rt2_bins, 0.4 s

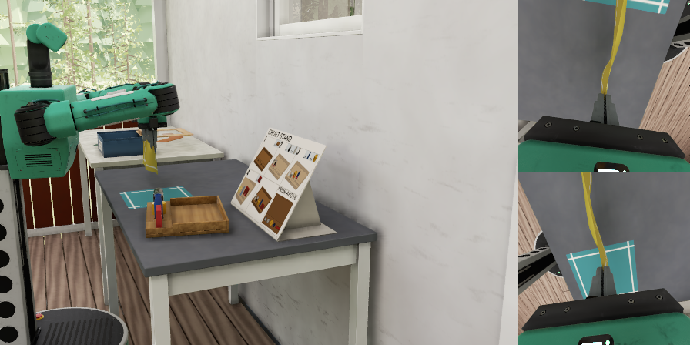R 424 190 184, 0 0 -100, 99 15 0, 2. L 393 401 183, 0 1 -100, -99 -14 0, 2. Base. Camera 417 -2006 546, 19 96 -22, 98 -20 -1

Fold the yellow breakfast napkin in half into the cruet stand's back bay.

0 154 65 131 128 128 123 255 159 66 130 128 128 124 242 128 128 128
